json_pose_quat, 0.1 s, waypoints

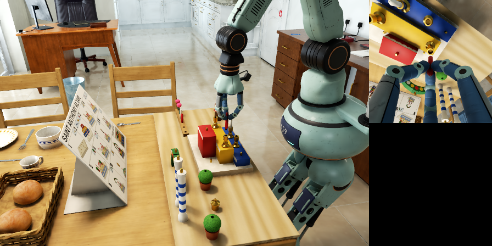R 344 67 214, 0 1 -100, 2 100 1, 5, tips 0 -11 146, 9 5 146, -10 5 146. Base. Camera 636 922 663, -15 -87 -47, -98 18 -2
{"arm": {"position": [0.344, 0.067, 0.214], "rotation": [0.002, 0.008, 1.000, 0.004], "gripper": 0.005, "thumb": [0.000, -0.011, 0.146], "index": [0.009, 0.005, 0.146], "middle": [-0.010, 0.005, 0.146]}, "base": [0.000, 0.000, 0.000]}

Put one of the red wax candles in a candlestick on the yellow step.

{"arm": {"position": [0.345, 0.068, 0.207], "rotation": [0.004, 0.008, 1.000, 0.001], "gripper": 0.000, "thumb": [0.000, -0.004, 0.143], "index": [0.000, 0.000, 0.140], "middle": [0.001, 0.000, 0.140]}, "base": [0.000, 0.001, 0.000]}
